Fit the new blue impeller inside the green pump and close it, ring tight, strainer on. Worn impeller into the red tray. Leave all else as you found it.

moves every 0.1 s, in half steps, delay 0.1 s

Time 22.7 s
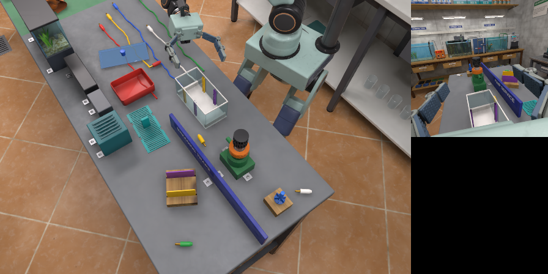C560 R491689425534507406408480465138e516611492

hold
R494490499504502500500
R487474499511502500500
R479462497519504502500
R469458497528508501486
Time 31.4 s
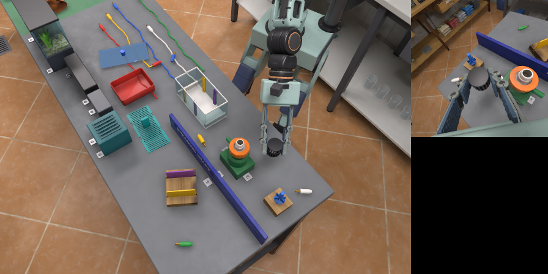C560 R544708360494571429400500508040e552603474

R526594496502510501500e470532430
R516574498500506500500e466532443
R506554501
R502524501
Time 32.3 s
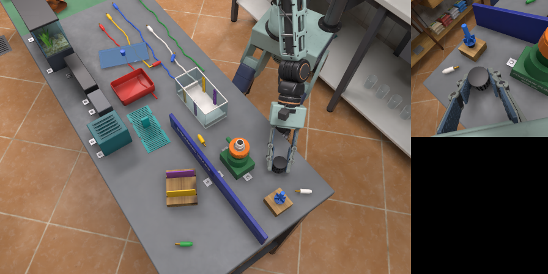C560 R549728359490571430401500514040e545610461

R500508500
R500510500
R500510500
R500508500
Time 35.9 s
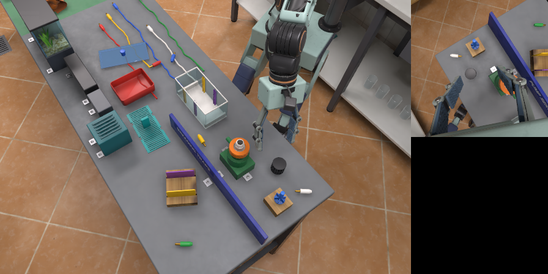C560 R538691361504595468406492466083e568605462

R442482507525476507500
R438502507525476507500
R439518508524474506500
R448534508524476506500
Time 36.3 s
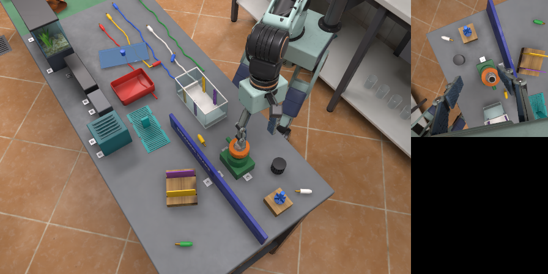C560 R525690363503599487415496447083e562613450

R456544506524478506500
R472548503517484505500
R484542502509490504500
R495524502
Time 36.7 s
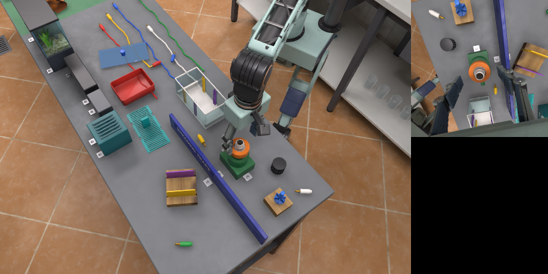C560 R518700364500600500422500437083e559620441

hold
hold
hold
R501516503
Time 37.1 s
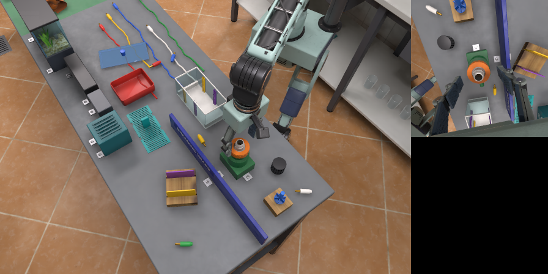C560 R518701364500600500423500437083e559620440

R500532504500500500493
R501538503
R502532501
R500518500
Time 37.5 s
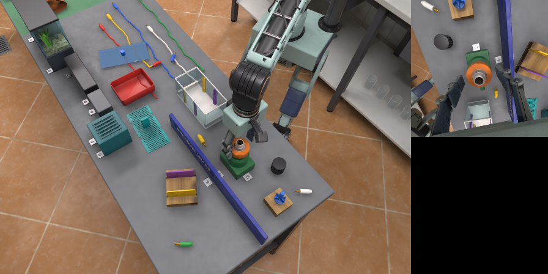C560 R518708364500600500423500437076e559621440

R500506500
R500500500
R500500500500500500470
hold
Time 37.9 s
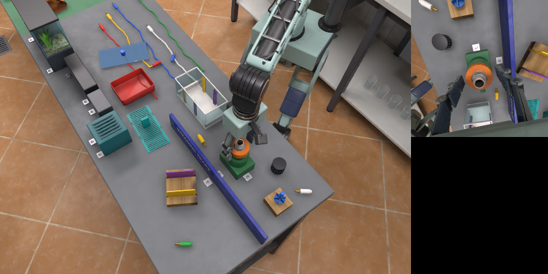C560 R518709364500600500423500437074e559621440

hold
hold
hold
hold
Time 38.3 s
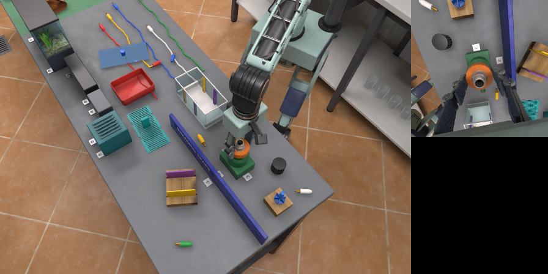C560 R518709364500600501423500437057e559621440

hold
hold
R500500500500456500500
R500500500500412500500
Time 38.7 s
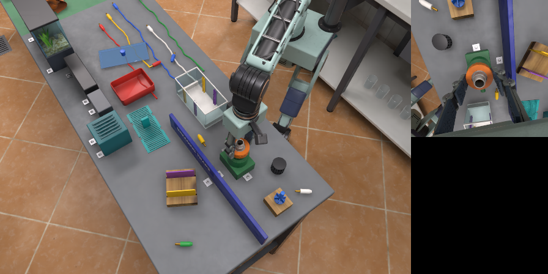C560 R518709364500600500431500428057e558621440

R500500500500394500500
R500500500501394498500
R500500500501396498500
R500500500501394498500
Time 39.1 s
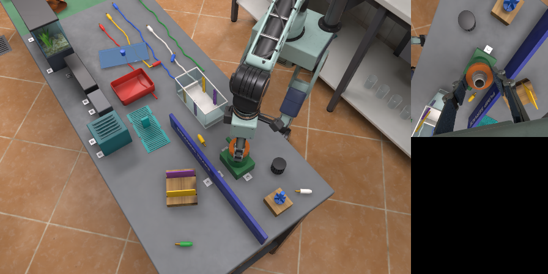C560 R518709364499600500503500400057e554620442

R500500500501392498500
R500500500501394498500
R500500500501394498500
R500500500503394499500
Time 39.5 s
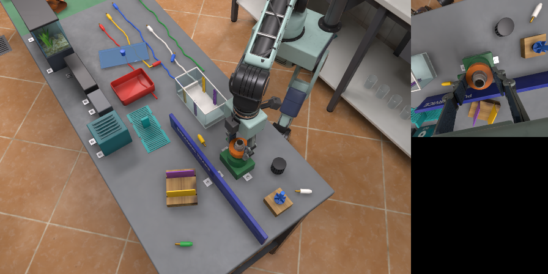C560 R518708364500600499574500433057e550619444

R500500500503394499500
R500500500501396498500
R500500500501394498500
R500500500500394500500
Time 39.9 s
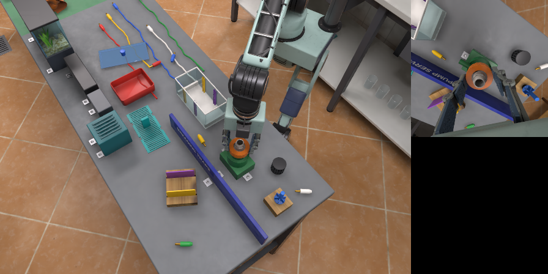C560 R518708364500600500600500505057e545619446

R500500500500394500500
R500500500501394498500
R500500500501394498500
R500500500501394498500
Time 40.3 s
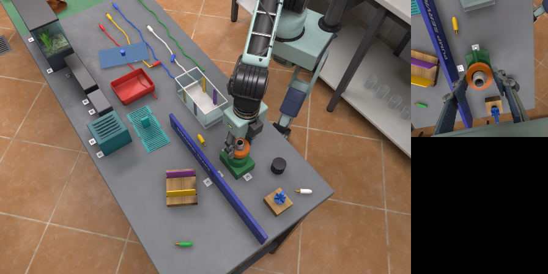C560 R518708364500600500566500575057e541620447

R500500500501394498500
R500500500501392498500
R500500500501394498500
R500500500501394498500
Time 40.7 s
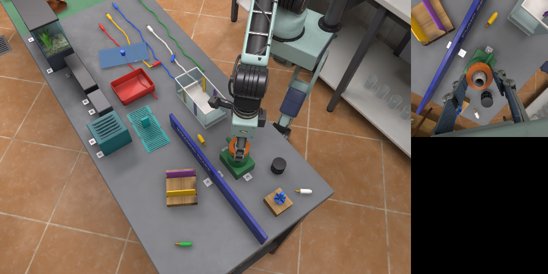C560 R518708365500600500493500600057e536621449

R500500500502394501500
R500498500502402501510
R499500497502438501500
R501500498
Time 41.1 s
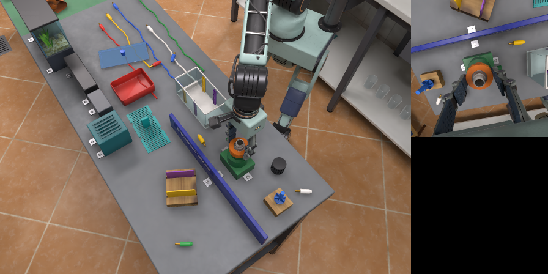C560 R518708365500600500435500576063e533622450

hold
R500500500500506500500
R499500502500542500500
R500500500500582500500
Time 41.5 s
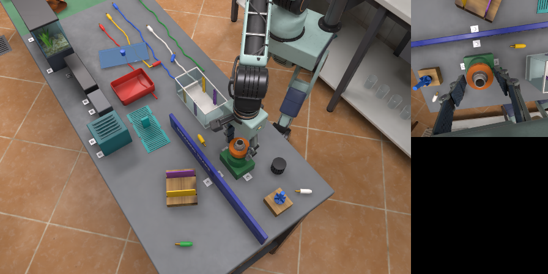C560 R518708364500600500442500581067e533622449

R500500500500600500500
R500500500500602500500
R500500500500602500500
R500500500500602500500
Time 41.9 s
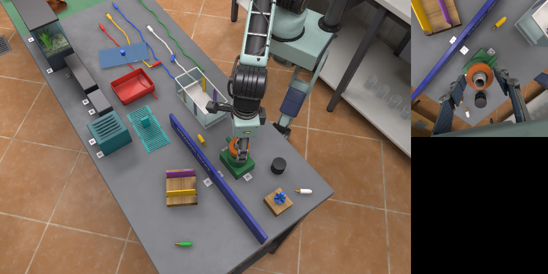C560 R518708364500600500514500599067e538621448

R500500500500602500500
R500500500500600500500
R500500500502602501500
R500500500502602501500
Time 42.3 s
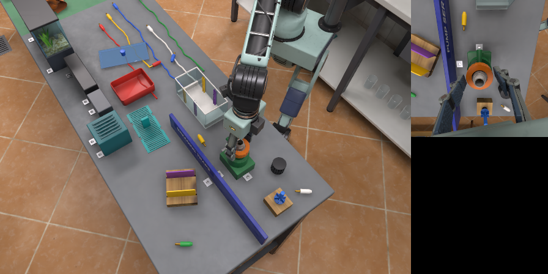C560 R518708364500600500579500562067e542620446

R500500500499602502500
R500500500499602502500
R500500500500602500500
R500500500500602500500
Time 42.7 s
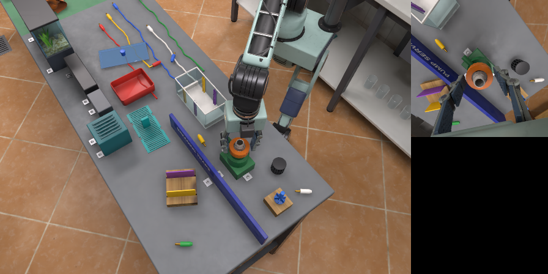C560 R518708364500600500599500490067e546619445

R499500502500602500500
R502500501500602500500
R500500500500602500500
R500500500502602501500
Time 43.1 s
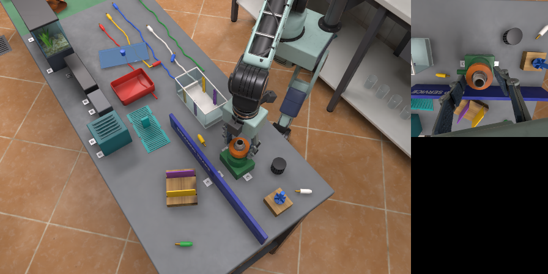C560 R518708364500600500572500431067e549619444

R500500500500602500500
R500500500499602502500
R499500502499602502500
R500500500500594500500
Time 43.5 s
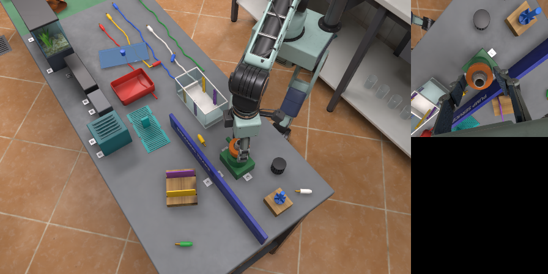C560 R518708365500600500494500400067e554620442

R500500500500560500500
hold
R500500500500502500500
R500500500500500500479
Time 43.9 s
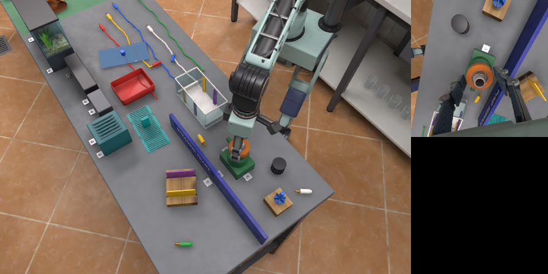C560 R518708365500600500468500405067e556620442

hold
R500500500
hold
R500500500
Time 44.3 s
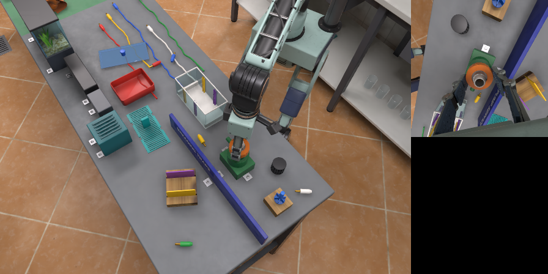C560 R518708364500600500468500405058e556620442

hold
R500500500500492500500
R500500500500458500500
R500500500500420500500
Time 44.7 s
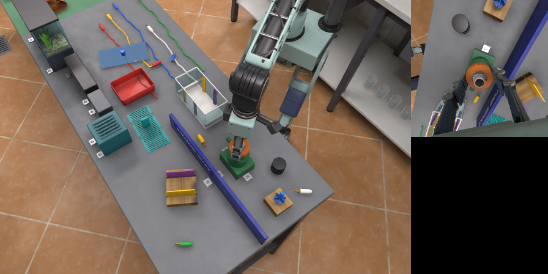C560 R518708364500600500480500402057e555620442

R500500500500402500500
R500500500501396498500
R500500500501398498500
R500500500500398500500
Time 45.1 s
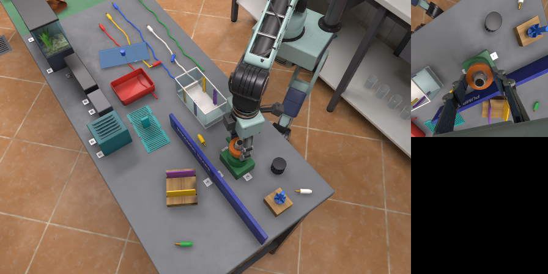C560 R518708364500600500553500415057e551619444

R500500500500398500500
R500500500501398498500
R500500500500398500500
R500500500500396500500
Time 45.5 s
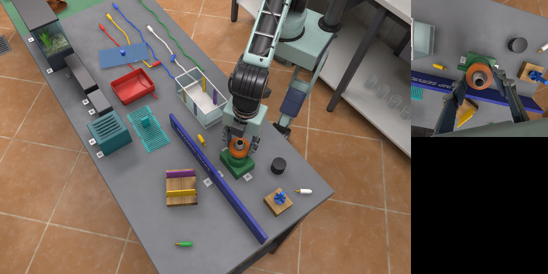C560 R518708364500600500597500475057e547619445

R500500500501398498500
R500500500500398500500
R500500500500396500500
R500500500501398498500
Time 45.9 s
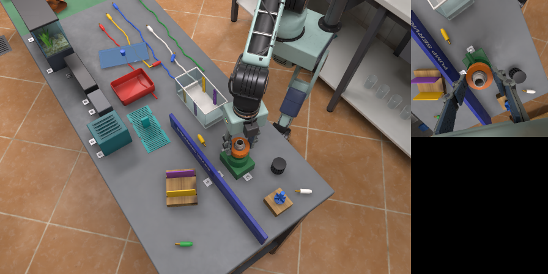C560 R518708364500600500587500550057e543620447

R500500500500400500500
R500500500500398500500
R500500500501398498500
R500500500500396500500
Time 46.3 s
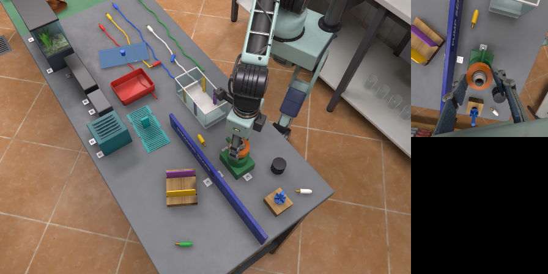C560 R518708365500600500528500596057e538620448

R500500500500398500500
R500500500501398498500
R500500500500398500500
R500500500500406500500
